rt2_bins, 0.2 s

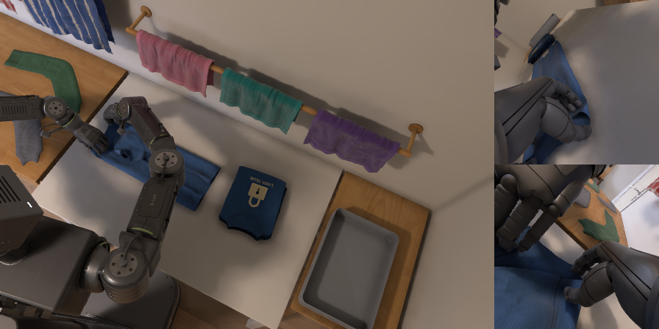R 573 125 815, 1 4 -100, 17 98 4, 27, tips 12 21 103, 18 59 105, 3 63 105, -11 60 102, -23 62 92. L 458 152 814, -1 -5 -100, 17 98 -5, 30, tips 13 -17 104, 18 -60 105, 3 -60 105, -10 -62 102, -23 -64 92. Base. Camera 6 -435 1999, 43 5 -90, 28 -96 8

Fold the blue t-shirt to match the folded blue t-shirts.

0 128 127 128 128 128 128 255 129 140 122 127 121 126 129 124 127 128 127 128 128 126 128 128 127 128 128 128 128 179 128 123 127 128 131 128 128 129 127 128 133 128 128 133 128 128 128 128
